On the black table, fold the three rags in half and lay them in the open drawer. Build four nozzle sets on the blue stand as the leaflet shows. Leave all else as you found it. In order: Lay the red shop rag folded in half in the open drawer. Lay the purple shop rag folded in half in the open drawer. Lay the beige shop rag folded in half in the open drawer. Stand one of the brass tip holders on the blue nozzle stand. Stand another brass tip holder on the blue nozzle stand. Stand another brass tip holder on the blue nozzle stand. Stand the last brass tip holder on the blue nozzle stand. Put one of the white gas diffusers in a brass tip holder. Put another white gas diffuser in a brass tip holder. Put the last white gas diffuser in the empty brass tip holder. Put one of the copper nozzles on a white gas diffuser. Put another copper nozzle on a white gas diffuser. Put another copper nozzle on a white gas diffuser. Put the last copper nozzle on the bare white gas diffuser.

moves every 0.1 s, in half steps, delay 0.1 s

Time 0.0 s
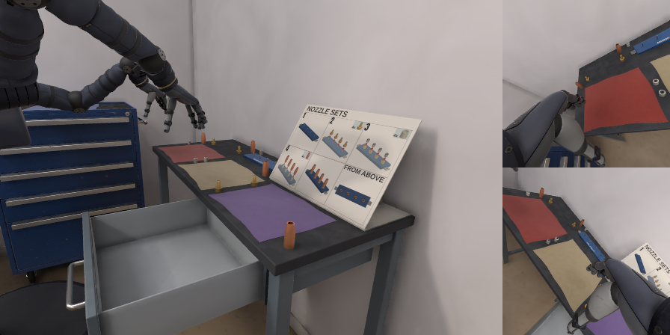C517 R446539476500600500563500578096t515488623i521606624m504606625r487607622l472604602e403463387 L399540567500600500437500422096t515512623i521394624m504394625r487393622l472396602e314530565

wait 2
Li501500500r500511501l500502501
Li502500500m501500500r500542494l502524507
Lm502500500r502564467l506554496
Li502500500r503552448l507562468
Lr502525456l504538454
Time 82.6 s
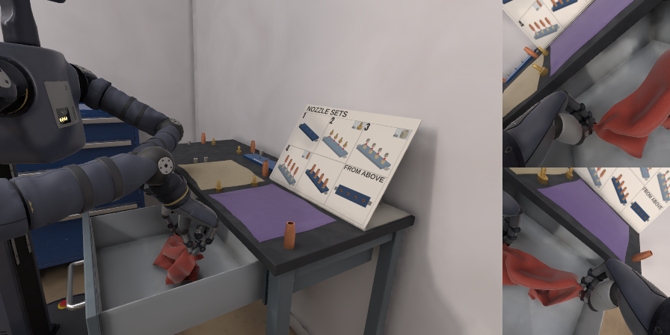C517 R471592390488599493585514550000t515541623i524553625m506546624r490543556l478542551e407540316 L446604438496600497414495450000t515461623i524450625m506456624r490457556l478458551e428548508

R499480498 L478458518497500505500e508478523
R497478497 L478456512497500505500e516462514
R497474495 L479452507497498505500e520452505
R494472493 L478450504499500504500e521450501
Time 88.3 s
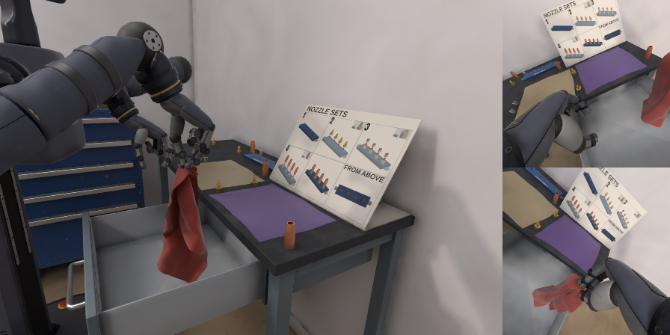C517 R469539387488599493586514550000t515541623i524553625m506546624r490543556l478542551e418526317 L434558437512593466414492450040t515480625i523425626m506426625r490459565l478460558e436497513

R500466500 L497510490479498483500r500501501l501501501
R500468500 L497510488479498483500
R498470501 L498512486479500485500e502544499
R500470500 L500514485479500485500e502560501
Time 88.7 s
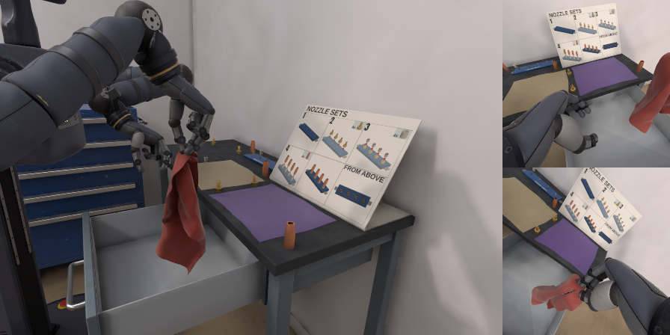C517 R469532387488599493586514550000t515541623i524553625m506546624r490543556l478542551e421524319 L434560434522585452413495450040t515481625i523425626m506426625r490460566l479461559e437504513

R500472500 L502514485479498483500e500566500
R501472502 L504514484479498483500e496570501
R498474501 L506516482481500482500e493574504
R500474500 L509518479479500483500e489572505
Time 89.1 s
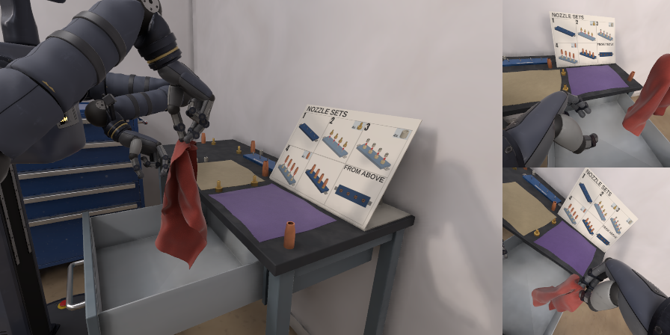C517 R469526387488599493585514550000t515541623i524553625m506546624r490543556l478542551e424522321 L436563430532573440413497450040t515480625i523425626m506426625r490460566l479461559e436519514

R500476500e507484502 L511518479479498485500e486570504
R500480500e504480499 L510518481479498485500e483566505
R500484500e501482498 L509516485484498486500e485554504
R500488500e499484498 L505510488487500489500e486538504
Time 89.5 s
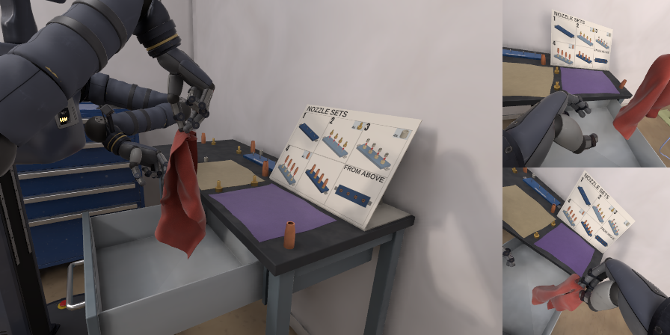C517 R469522387488599493585514550000t515541623i524553625m506546624r490543556l478542551e425518321 L438566425540560431414500449040t515481625i523425626m506426625r490460566l479461559e433532515

L502506493e492520502
hold
hold
hold
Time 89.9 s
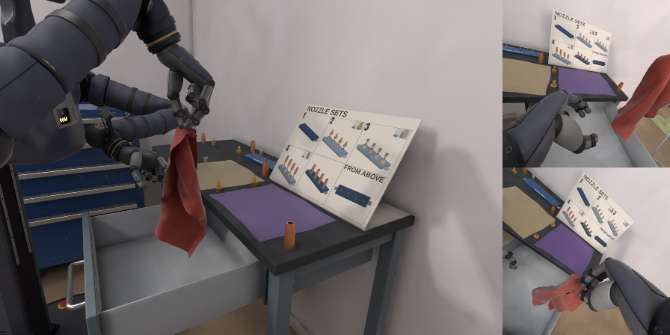C517 R469521387488599493585514550000t515541623i524553625m506546624r490543556l478542551e425517321 L438567424541557429414500450040t515481625i523425626m506426625r490460566l479461559e432535515

hold
hold
hold
hold
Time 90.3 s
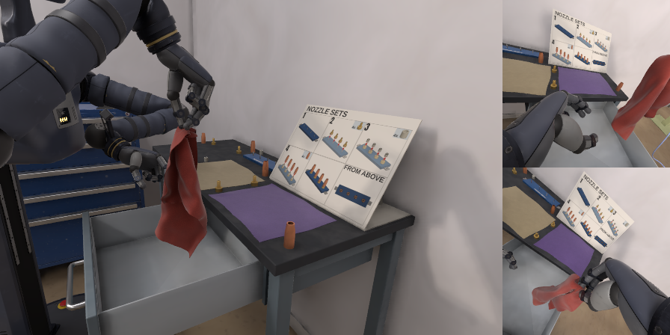C517 R469521387488599493586514550000t515541623i524553625m506546624r490543556l478542551e425517321 L438567424541557429414500450040t515481625i523425626m506426625r490460566l479461559e432535515

hold
hold
hold
hold
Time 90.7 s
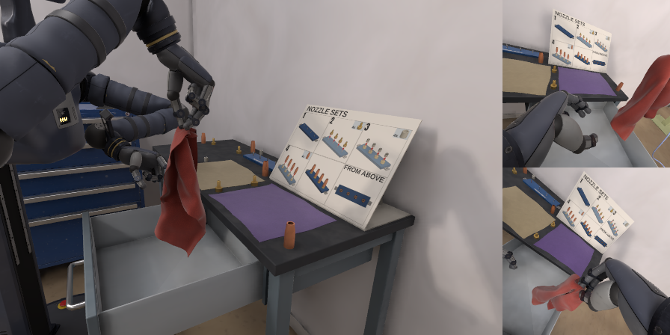C517 R469521387488599493585514550000t515541623i524553625m506546624r490543556l478542551e425517321 L438567424541557429414500450040t515481625i523425626m506426625r490460566l479461559e432535515

hold
L506502492500502500500t500508500i500493500m500492500e499504502
L515502486500506500500t500510500i500490500m500490500e494510510
L523506477500512500500e490516517
L530508474500516500500e487518520
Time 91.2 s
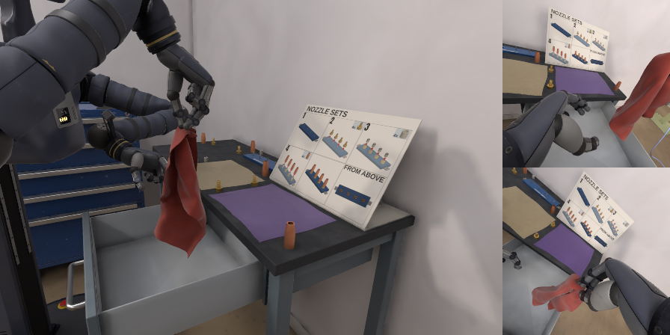C517 R469522387488599493585514550000t515541623i524553625m506546624r490543556l478542551e425517321 L441568421538558428411500454057t515489625i523417626m506417625r490460566l479461559e431537517

L532508471500518500500e486518518
L527508470500516500500e487522514
L525508471499512498500e486530504
L524508471499508498500e486536493
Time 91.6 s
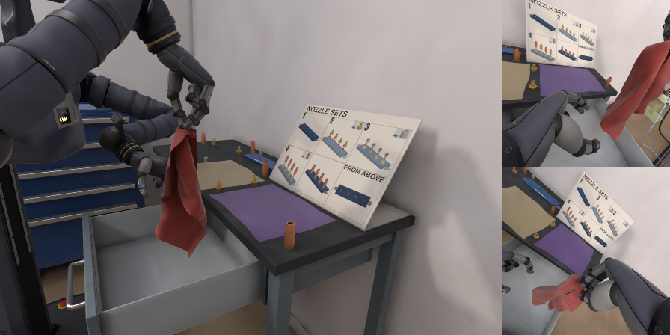C517 R469522387488599493586514550000t515541623i524553625m506546624r490543556l478542551e425517321 L447569414530558424407500464060t515490625i523416626m506416625r490460566l479461559e429542519

L519510470e486540485
L517510471e484540479
L515510471e486538477
L514508474e492526477
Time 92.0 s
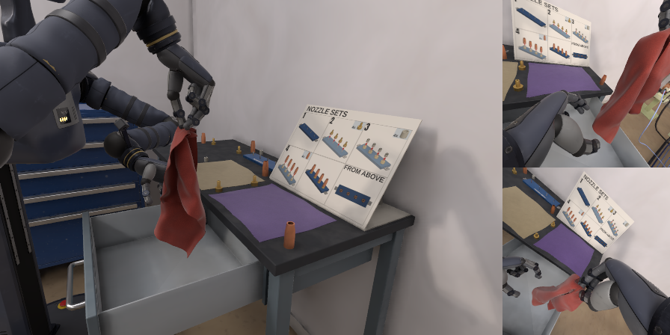C517 R469521387488599493585514550000t515541623i524553625m506546624r490543556l478542551e425517321 L451571408529558423406500465060t515490625i523416626m506416625r490460566l479461559e425550515

L514510476e500512477
L514510476
L514510476
L514508476
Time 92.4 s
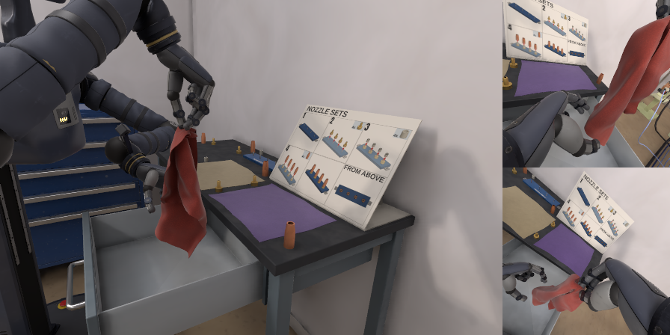C517 R469522387488599493585514550000t515541623i524553625m506546624r490543556l478542551e425517321 L454574403529557423406501465060t515490625i523416626m506416625r490460566l479461559e426552510

L515508478
L513506480
L510506483
L507504488
